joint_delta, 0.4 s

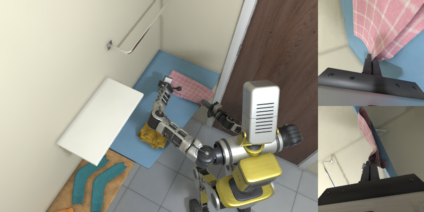R joints 12 13 -52 108 -42 -37 -19, 477 47 30, 90 42 -9, -19 19 -96, 2. L joints 94 38 -120 73 57 -22 -58, 686 245 32, 75 -14 -64, -50 51 -70, 2. Torso joints 326. Base. Camera -349 546 1554, 49 -12 -86, -25 -97 0

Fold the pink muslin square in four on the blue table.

R492495499490476509505499 L496503499499499508496498 B500500500
